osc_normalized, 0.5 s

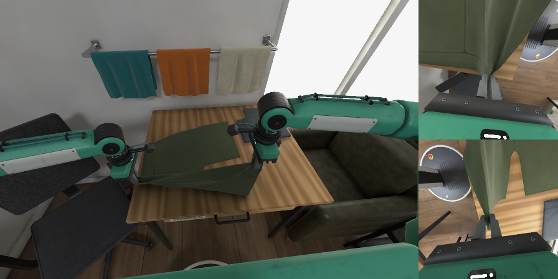R 434 -193 1010, 1 -1 -100, 100 0 1, 11. L 474 233 916, 0 0 -100, -100 1 0, 6. Base. Head -6 46. Camera 135 -8 1448, 69 -7 -72, -10 -99 0

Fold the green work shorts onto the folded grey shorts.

[0.045, 0.005, 0.047, 0.000, 0.000, 0.000, 0.90, 0.020, 0.000, 0.019, 0.000, 0.000, 0.000, 1.00, 0.000, 0.000, 0.000, 0.000, 0.000]
